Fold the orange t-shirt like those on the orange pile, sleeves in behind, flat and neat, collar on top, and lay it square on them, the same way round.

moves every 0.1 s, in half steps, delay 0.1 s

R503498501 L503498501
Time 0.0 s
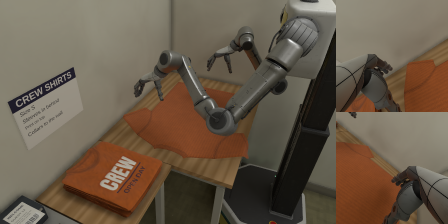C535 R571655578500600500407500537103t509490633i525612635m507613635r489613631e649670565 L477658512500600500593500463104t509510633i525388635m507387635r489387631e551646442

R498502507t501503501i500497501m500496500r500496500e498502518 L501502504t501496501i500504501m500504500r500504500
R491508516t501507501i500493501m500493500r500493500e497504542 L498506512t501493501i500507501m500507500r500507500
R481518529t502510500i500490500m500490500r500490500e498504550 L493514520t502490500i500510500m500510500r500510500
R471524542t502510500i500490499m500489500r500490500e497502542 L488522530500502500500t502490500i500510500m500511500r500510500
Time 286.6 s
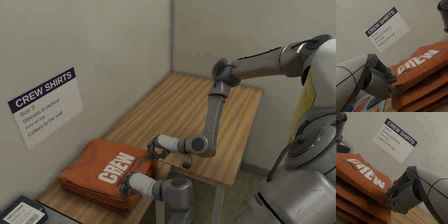C535 R482691442448583521423444531002t516537635i526555636m506557637r489554632e562618490 L464691396448583521577556469002t517461635i526443636m510442637r489447632e497641294

R510508497t506545477 L509510496t507454475
R512510497501500502500t506545477 L510508497501500502500t507454475
R510510497t506545476 L510508497t507454475
R505506497501500502500t506545476 L507506496501502502500t507454475
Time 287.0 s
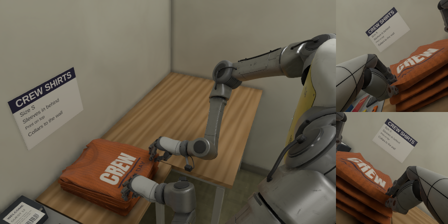C535 R484694441447582521424443530002t516537635i526555636m506557637r489554632e563620489 L465694396447582522576557470002t517461635i526443636m510442637r489447632e498641294

R504502498t506545477 L505504497t507454475
Rt506545477 Lt507454475
Rt506545476 Lt507454475
Rt506545476 Lt507454475
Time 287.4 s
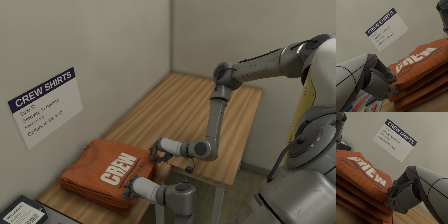C535 R484694441447582522424442530002t516537635i526555636m506557637r489554632e563621488 L466694396447582522576558469002t517461635i526443636m510442637r489447632e498642294

Rt506545477 Lt507454475
Rt506545477 Lt507454475
Rt506545476 Lt507454475
Rt506545476 L500500500t507454475
Rt506545477 Lt507454475
Rt506545477 Lt507454475
Rt506545477 Lt507454475
Rt506545476 Lt507454475
Rt506545476 Lt507454475
Rt506545476 Lt507454475
Rt506545477 Lt507454475
Rt506545477 Lt507454475
Rt506545476 Lt507454475
Rt506545476 Lt507454475
Rt506545476 Lt507454475
Rt506545477 Lt507454475
Rt506545477 Lt507454475
Rt506545476 Lt507454475
Rt506545476 Lt507454475
Rt506545476 Lt507454475
Rt506545477 Lt507454475
Rt506545477 Lt507454475
Rt506545476 Lt507454475
Rt506545476 Lt507454475
Rt506545476 Lt507454475
Rt506545477 Lt507454475
Rt506545477 Lt507454475
Rt506545476 Lt507454475
Rt506545476 Lt507454475
Rt506545476 Lt507454475
Rt506545477 Lt507454475
Rt506545477 Lt507454475
Rt506545476 Lt507454475
Rt506545476 Lt507454475
Rt506545476 Lt507454475
Rt506545477 Lt507454475
Rt506545477 Lt507454475
Rt506545476 Lt507454475
Rt506545476 Lt507454475
Rt506545476 Lt507454475
Rt506545477 Lt507454475
Rt506545477 Lt507454475
Rt506545476 Lt507454475
Rt506545476 Lt507454475
Rt506545476 Lt507454475
Rt506545477 Lt507454475
Rt506544478i492474486 Lt506455476i492526487
Rt504532486i495484492m500492494r500504500 Lt504467485i495516492m496509494r500495501
Rt500507497i499505499m501510499r500515500 Lt500494496i498495499m497492498r500488500
Rt498488500i499516499m500516499r500518500 Lt498514499i500482500m498485498r500478500
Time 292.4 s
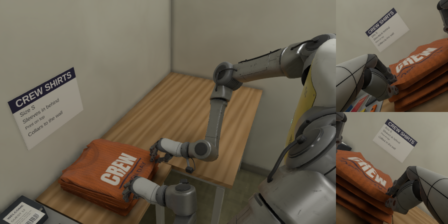C535 R484694441447582522424442530003t516537635i526556636m506558637r489557632e563621488 L465695396447582522576558469003t517461635i525442637m508441636r489444632e498642294

Rt497484500i499521500m500519499r500519500 Lt497518500i500481499m498485499r500483499
Rt497482500i498521499m500515499r500512499 Lt497520500i500482498m499485500
Rt499493500i499510500m500507500 Lt499507500i500493499m499493500r500494500
Rt500499500i500501500m500501500 Lt500501500i500499500m500497500
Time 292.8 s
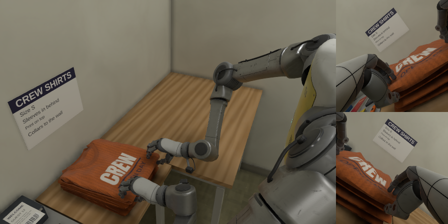C535 R484694441447582522424442530041t514522634i524580635m507579635r489578632e563621488 L466695396447582522576558469040t514478634i525421635m506422635r488425631e498641294

hold
Rm500499500 Li500502500
Li500501500
Lt500499500
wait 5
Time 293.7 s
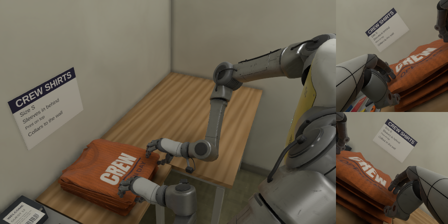C535 R484694441447582522424442530039t514523634i525578636m507579635r489579631e563621488 L465695396447582522576558469039t514477634i525422635m506421635r488422632e498641294

hold
R507496496 L507496496
R514492493 L513492494501498502500
R521488492501502502500 L519486493
R522482491e502496504 L522480491498498501500
R521472492500500500500e500488509 L522472491
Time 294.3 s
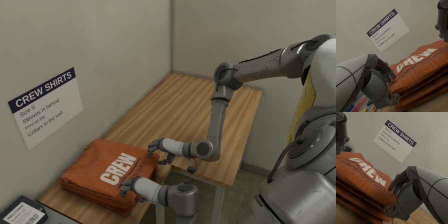C535 R487693440446581522425442531039t514523634i525578636m507579635r489579631e564621489 L468693395446581522576558470039t514477634i525422635m506421635r488422632e499642293

R517464494499500498500e500482513 L521466492499500498500
R513462496e500480513 L515462495
R509460496498500496500e497476512 L510458497498500496500
R504460498497500495500e496474515 L504460498497500495500
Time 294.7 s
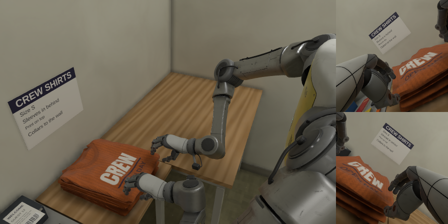C535 R490686439447582522424443531039t514523634i525578636m507579635r489579631e564617492 L472686393447582521576557470039t514477634i525422635m506421635r488422632e498640291

R500464500497500495500e496474515 L502462499497500495500
R500464500497500495500e495472513 L500464500497500495500
R498464501496500493500 L498464501496500493500
R496466502498500492500 L496466502496500493500e482482504
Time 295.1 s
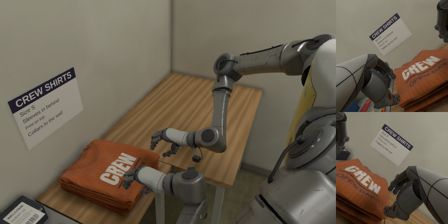C535 R490679439450585520422447532039t514523634i525578636m507579635r489579631e564613494 L472679393450585520578553469039t514477634i525422635m506421635r488422632e496638291

R496466502498500492500 L495466503496500493500e481482507
R495468503496500493500 L493466504497500495500e481482507
R491468504497500495500 L491466504499500494500e483482506
R488470503497500495500 L491472504497500495500e486484507
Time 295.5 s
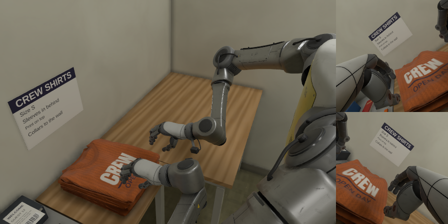C535 R489671439456588518419453533039t514523634i525578636m507579635r489579631e563605497 L470671394455588518581548467039t514477634i525422635m506421635r488422632e492634291

R488476503497500495500 L491474504497500495500e486484507
R491482504498500496500 L490482503498500496500
R495486503499500498500 L492488502498500496500
R498492501 L496492502
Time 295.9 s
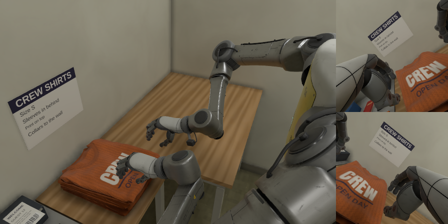C535 R486667440459590516417456534039t514523634i525578636m507579635r489579631e562601498 L468667395459590516583544466039t514477634i525422635m506421635r488422632e489631292

hold
hold
hold
R511496508t500497500i500503500m500503500r500503500 L504496489t499504500i500496500m500496500r500495500
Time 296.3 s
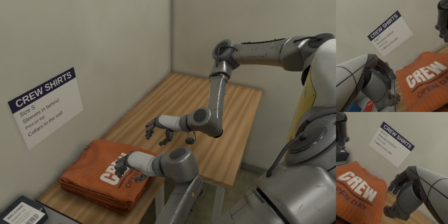C535 R486667440459590516417456534039t514523634i525578636m507579635r489579631e562601498 L468667395460590516584543466039t514477634i525422635m506421635r488422632e489631292

R522494518t499494500i500507500m500507500r500507500 L505494478t499508500i500492500m500493500r500492500
R539490530t498491500i500510500m500510500r500510500e533482526 L505490464t498511500i500489500m500490500r500489500
R551488540t498489500i500511500m500511500r500511500e544474534 L506488453t498511500i500489500m500489500r500489500
R556486546t498489500i500511500m500510500r500511500 L506488444t498511500i500489500m500489500r500489500
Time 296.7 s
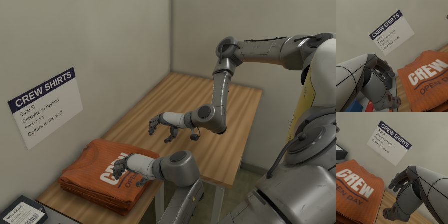C535 R493665446459590516417456534058t513514634i525588636m507589635r489589631e569598504 L468665388460590516583543466060t512487634i525411635m506411635r488410632e490629285

R558488550t498489500i500511500m500510500r500510500 L506488439t498511500i500489500m500489500r500489499
R559486551t498489500i500511500m500511500r500510500e565470537 L504486440t498511500i500489500m500489500r500489499e508470443
R560486551t498489500i500510500m500511500r500511500e566466535 L505486442t498511500i500490500m500489500r500489500e509466445
R560486551502500499500t498489500i500510500m500511500r500511500e569464531 L505488442t498511499i500491500m500489500r500490500e510466444
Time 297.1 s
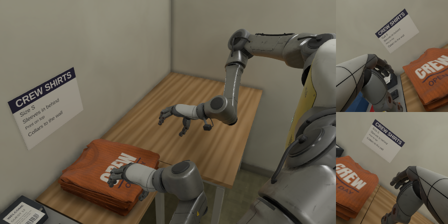C535 R505662457459590516417456534087t510500634i525603636m507602636r489603632e583592512 L469662376460590516583544466089t510501634i525396636m506397635r488396631e492623272

R560486549t499490499i500507500m500510500r500509500e573464527 L506488439t499509499i500493500m500491500r500492500e515466444
R559486551i500506499r500506500e576462523 L506486439i500495499r500494500e517462443
R558486550e577460520 L507486441e519460444
R557488548e577460516 L506488444e517458449
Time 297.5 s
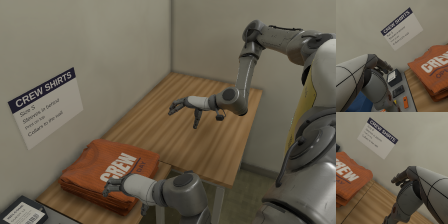C535 R517660468459590517417456534103t509490633i525612635m507612636r489612632e600584517 L470660363460590516583544466104t509510633i525391636m506388635r488387631e496615260

R552488543499500498500e570462510 L505490446e517460454
R542490535e555468507 L502492459e514466464
R529494523 L502494472
R515498513 L502496486
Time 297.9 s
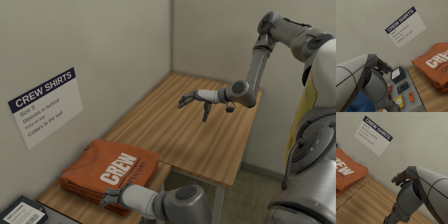C535 R526658476460590516416457534103t509490633i525612635m507612636r489613632e612577518 L470658354460590516583543466104t509510633i525393636m506388635r488386631e500608252

hold
hold
R501498497
L502498499
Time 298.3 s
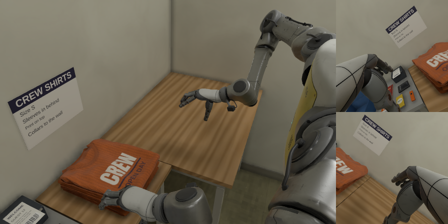C535 R527658476460590516416457534103t509490633i525612635m507612636r489613632e613577519 L470658354460590516584543466104t509510633i525393636m506388635r488386631e500607251

L502498499503500501500
hold
L502498499500500500500
hold
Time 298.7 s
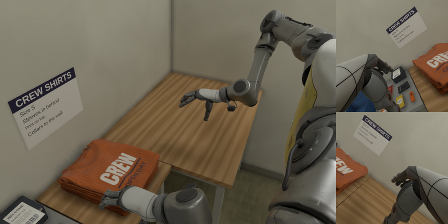C535 R527658476460590516416457534103t509490633i525612635m507612636r489613632e613577518 L470658354459590517583544467104t509510633i525393636m506388635r488386631e500607251

hold
hold
hold
hold
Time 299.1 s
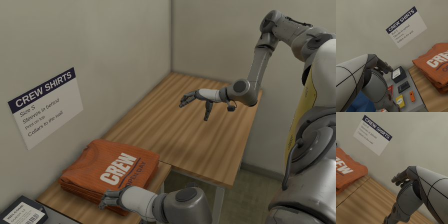C535 R527658476460590516416457534103t509490633i525612635m507612636r489613632e613577519 L470658354459590516583544467104t509510633i525393636m506388635r488386631e500607251

hold
hold
hold
hold
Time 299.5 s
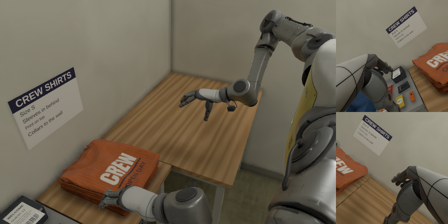C535 R527658476460590516416457534103t509490633i525612635m507612636r489613632e613577519 L470658354459590516583544467104t509510633i525393636m506388635r488386631e500607251

done
